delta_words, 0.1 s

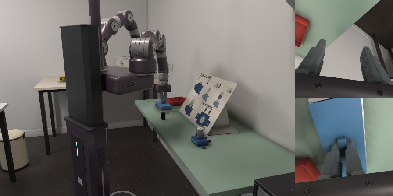R 110 429 1546, 0 100 0, -97 0 -25, 13. L 3 289 1734, 22 93 30, -71 -6 70, 63. Base. Camera 1284, 0 25 97, 100 1 0

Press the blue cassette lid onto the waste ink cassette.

R down 2 close 4 L right 0 tipaway 0 B500500500
